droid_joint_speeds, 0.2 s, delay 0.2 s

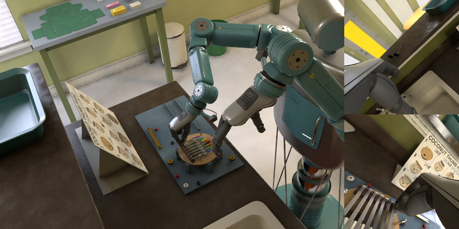R joints 107 41 -113 111 49 -70 95, 541 -190 107, 7 0 -100, 97 -21 7, 0, tips 15 41 124, 17 53 126, 7 45 63. L joints 127 20 -56 45 63 -108 19, 564 240 525, 0 0 -100, -100 0 0, 96, tips 15 12 123, 21 -106 124, 4 -106 125. Torso joints 353. Base. Camera 876 701 1137, -25 -69 -68, -89 44 -13

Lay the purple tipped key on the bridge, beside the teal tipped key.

[-0.01, 0.02, -0.01, 0.00, -0.03, 0.07, -0.06, 1.00, 0.006, 0.001, -0.002, 0.000, 0.000, 0.000, 0.000, 0.000, 0.000, 0.00, 0.00, 0.00, 0.00, 0.00, 0.00, 0.00, 0.00, 0.000, 0.000, 0.000, 0.000, 0.000, 0.000, 0.000, 0.000, 0.000, 0.000, 0.000, 0.000, 0.00]
